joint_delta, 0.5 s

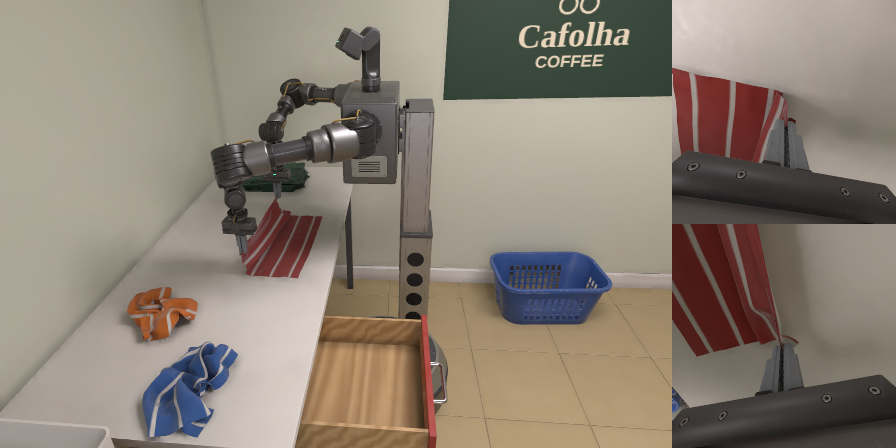R joints 91 28 -119 107 -62 -10 -101, 480 -214 907, 5 0 -100, 100 -3 5, 2. L joints 89 30 -117 101 -63 -6 68, 494 236 895, 1 0 -100, 100 -3 1, 3. Torso joints 824. Base. Camera -68 1600 1723, 14 -88 -46, -99 -14 -4

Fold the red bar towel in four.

R468483493406546448429498 L473484499432543456450497 B500500500
